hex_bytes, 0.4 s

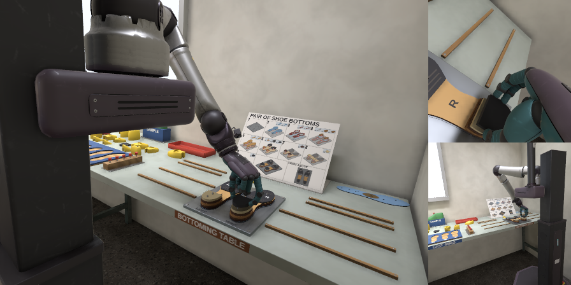R 109 308 643, 0 100 -1, 82 -1 -57, 48, tips 15 11 125, 24 75 126, 6 74 125, -10 41 61, -21 40 55. Base. Camera 378, 2 23 97, 100 -7 0

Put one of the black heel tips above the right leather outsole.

8067FC83F83180282CA5E800800800800800800800800800800800800800800800800800800
